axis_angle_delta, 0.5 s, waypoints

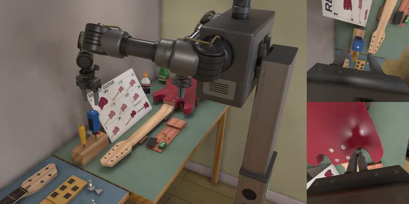R 425 -336 110, 0 0 -100, -100 5 0, 7. L 635 210 286, 0 0 -100, -100 2 0, 60. Base. Camera -228 1084 951, 45 -75 -49, -86 -51 -1

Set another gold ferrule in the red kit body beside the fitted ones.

right position: 5.1 -19.1 0.0; rotation: -0.11 -0.01 0.99 1.7; gripper: 0.0
left position: 0.0 0.0 0.0
